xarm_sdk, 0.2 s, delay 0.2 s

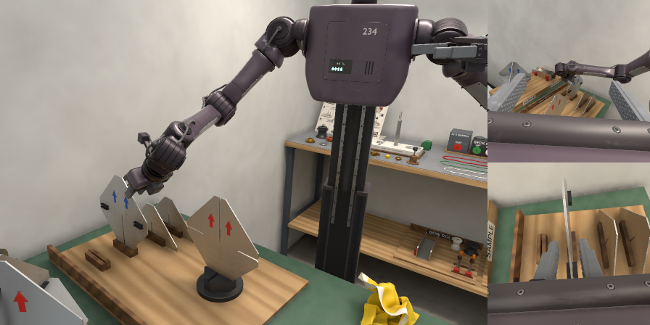R 498 -493 230, -21 -70 -68, -96 29 0, 26. L 333 173 618, 32 -94 -7, -94 -33 3, 110. Base. Camera 1216 129 634, -87 -37 -33, -40 92 2
right.set_servo_cartesian([497.7, -492.7, 229.9, -179.7, -47.3, -107.1])
right.set_gripper_position(200)
left.set_servo_cartesian([333.5, 172.9, 617.9, 159.8, -85.6, -50.7])
left.set_gripper_position(850)
base.move(0.0, 0.0, 0.0)

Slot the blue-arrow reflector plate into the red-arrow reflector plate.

right.set_servo_cartesian([492.5, -510.0, 213.5, -179.8, -47.3, -107.0])
left.set_servo_cartesian([333.4, 173.5, 617.9, 160.3, -85.7, -51.3])
